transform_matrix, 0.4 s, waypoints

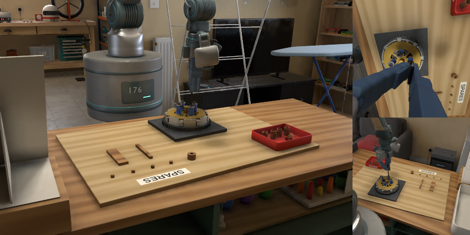R 524 39 160, -2 -3 -100, 92 -38 -1, 3. Base. Camera 1462 -563 431, -82 47 -32, 49 87 1
matrix: 0.383 0.924 -0.019 0.524 0.923 -0.383 -0.032 0.039 -0.037 -0.005 -0.999 0.160; gripper: 0.003
base: 0.000 0.000 0.000

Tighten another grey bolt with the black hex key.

matrix: 0.941 0.338 -0.031 0.527 0.337 -0.941 -0.016 0.034 -0.034 0.004 -0.999 0.160; gripper: 0.000
